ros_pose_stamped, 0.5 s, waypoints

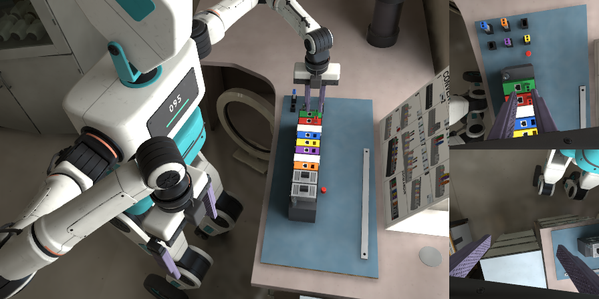R 360 -275 412, 0 0 -100, 0 100 0, 128. L 367 377 154, 1 0 -100, 95 31 1, 27. Base. Camera 658 -513 1138, -38 50 -78, 87 48 -11
right_pose: {position: {x: 0.3604, y: -0.2752, z: 0.4123}, orientation: {x: 0.000, y: -1.000, z: 0.000, w: 0.000}}
right_gripper: {position: 0.1280}
left_pose: {position: {x: 0.3669, y: 0.3770, z: 0.1538}, orientation: {x: 0.587, y: 0.810, z: 0.001, w: 0.004}}
left_gripper: {position: 0.0270}
base: {forward: 0.0000, left: 0.0000, turn_left: 0.000}

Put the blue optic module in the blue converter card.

right_pose: {position: {x: 0.3606, y: -0.2742, z: 0.4116}, orientation: {x: -0.001, y: -1.000, z: 0.000, w: 0.000}}
left_pose: {position: {x: 0.2925, y: 0.4502, z: 0.1538}, orientation: {x: 0.583, y: 0.813, z: 0.001, w: 0.002}}
